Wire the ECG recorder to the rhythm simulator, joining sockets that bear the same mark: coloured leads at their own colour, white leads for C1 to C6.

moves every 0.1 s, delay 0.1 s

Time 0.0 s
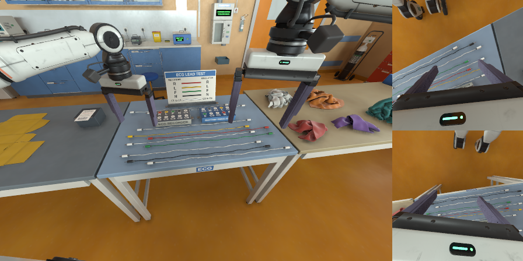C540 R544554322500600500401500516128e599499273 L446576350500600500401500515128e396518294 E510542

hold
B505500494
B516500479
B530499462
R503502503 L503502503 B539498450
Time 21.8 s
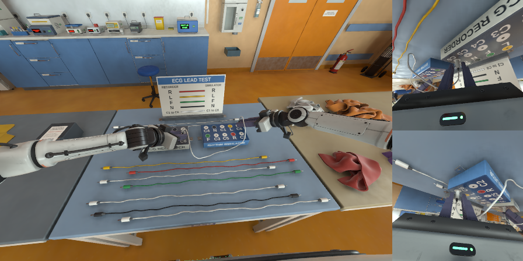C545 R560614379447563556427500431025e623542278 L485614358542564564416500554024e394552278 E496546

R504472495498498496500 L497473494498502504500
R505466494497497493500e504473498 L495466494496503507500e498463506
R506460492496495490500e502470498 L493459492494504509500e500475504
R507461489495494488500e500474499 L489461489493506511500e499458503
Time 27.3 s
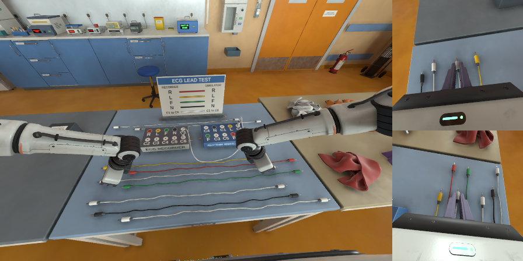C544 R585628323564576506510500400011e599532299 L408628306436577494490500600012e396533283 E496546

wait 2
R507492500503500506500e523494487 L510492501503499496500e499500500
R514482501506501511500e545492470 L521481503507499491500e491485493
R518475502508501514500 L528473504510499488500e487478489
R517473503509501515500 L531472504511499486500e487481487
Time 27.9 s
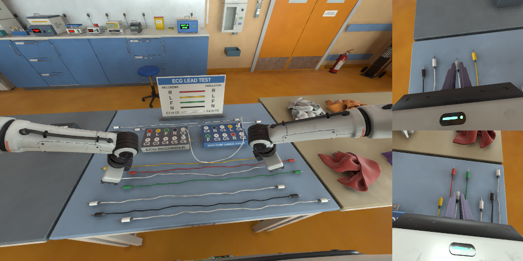C544 R590622323553584512508509401011e614529288 L416622307445584501489491599012e393528280 E496546

R508473504510502516500 L530475505510498486500
R500477504509503515500 L529477506510497486500
R493480505509504515500 L529479508510497486500
R487482504509504516500 L528482508510497486500
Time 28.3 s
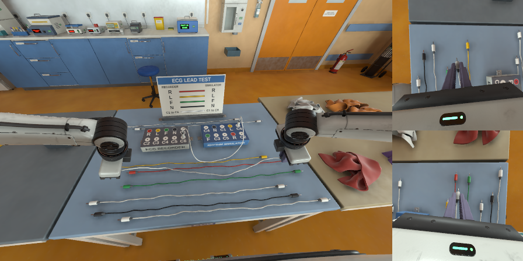C544 R591611325532592523500524403011e629527270 L429611310464592514482479596012e388523274 E496546

R481483504509504516500 L527483509511497486500
R477484505509505516500 L526484509511496486500
R474486505508505516500 L525485509510496485500
R472486505508505516500 L525485510510496485500e492499490
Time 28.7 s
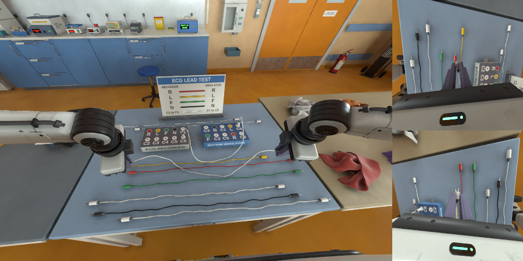C544 R581604327512593534486535408011e634528261 L441603313483595528471468590012e384522270 E496546

R471487506508505516500 L525485511510496486500e493498492
R471488508508505516500 L524486513510496486500e494502493
R472489510508505516500 L523488514509496485500e493506492
R473488511507506516500 L522489516509495485500e493505493
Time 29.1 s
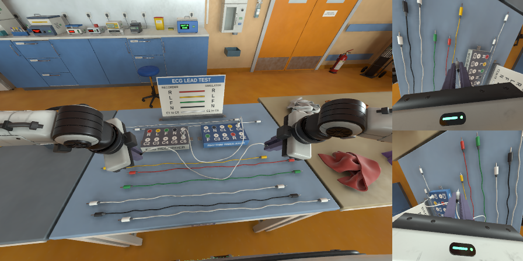C544 R569599330493589545469541414011e635529258 L452598319501591541458463583012e381523267 E496546

R474489513507507517500 L521489518509495485500
R475490515506507517500 L521489519508495484500
R476491518505507517500 L519490521508494484500
R477492520505507517500 L517492523507494484500
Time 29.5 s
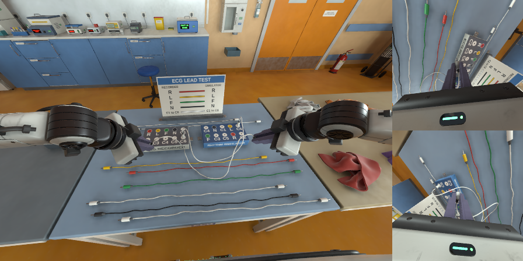C544 R557594337476581554450538422011e635530259 L461593328518583553442465574012e379526265 E496546

R479493521505507516500 L517493526507494484500
R479493523504507516500 L516493527506494484500
R480494525503508517500 L515493528506494484500
R481495525503508517500 L514494529506494484500
